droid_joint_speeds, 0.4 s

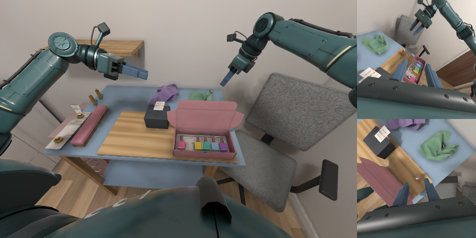R joints 100 17 -91 50 108 -80 -34, 637 -82 255, 14 34 -93, 92 -39 0, 40. L joints 50 64 -28 104 123 -66 -26, 477 211 328, 28 -88 -39, -88 -40 26, 46. Torso joints 380. Base. Camera 109 17 511, 70 15 -70, 20 -98 0

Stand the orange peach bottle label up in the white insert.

[-0.40, -0.02, 0.03, -0.07, -0.08, 0.19, -0.55, 0.64, -0.01, 0.00, 0.00, 0.00, 0.00, 0.00, 0.00, 0.58, 0.001, 0.000, 0.000, 0.000]
